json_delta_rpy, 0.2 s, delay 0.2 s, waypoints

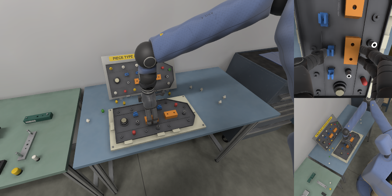R 593 -28 42, 3 -3 -100, -97 -23 -3, 74, tips 0 -49 176, 15 47 178, -15 47 178. Head -2 43. Camera 140 -6 596, 73 -2 -68, -3 -100 0

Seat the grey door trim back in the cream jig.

{"arm": {"position": {"x": 2.3, "y": 0.0, "z": -3.5}, "rotation": {"roll": -0.6, "pitch": 2.8, "yaw": -0.1}, "grip": 0.39, "thumb": {"thumb_x": 0.0, "thumb_y": 23.1, "thumb_z": -4.0}, "index": {"index_x": 0.0, "index_y": -19.1, "index_z": -3.1}, "middle": {"middle_x": 0.0, "middle_y": -18.0, "middle_z": -2.1}}}
